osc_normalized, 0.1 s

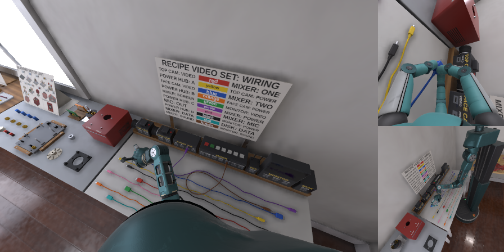R 585 128 97, 80 32 -51, 56 -71 43, 8, tips 0 -17 152, -1 -1 144, -16 9 151. Base. Head -18 50. Camera 103 -23 794, 61 -20 -76, -30 -95 0

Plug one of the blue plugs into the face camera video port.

[0.004, -0.041, 0.017, 0.007, 0.009, -0.106, 1.00, 0.000, 0.000, 0.000, 0.000, 0.000, 0.000, 0.000, 0.000, 0.000, 0.000, 0.000, 0.000, 0.000, 0.000]
